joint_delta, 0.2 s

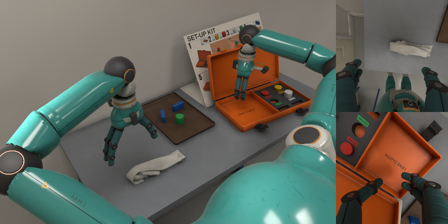R joints 103 101 -58 97 104 -99 -94, 485 -434 84, 1 1 -100, -47 88 0, 40, tips 0 -29 145, 12 28 147, -12 28 146. L joints 144 64 -77 108 -59 98 -12, 428 99 171, 0 0 -100, 0 -100 0, 126, tips 0 75 145, 12 -74 147, -12 -74 147. Torso joints 329. Base. Camera -138 377 744, 65 -47 -60, -62 -79 -5

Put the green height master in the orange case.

R558433463506490494574500t500500500i500500500m500500500
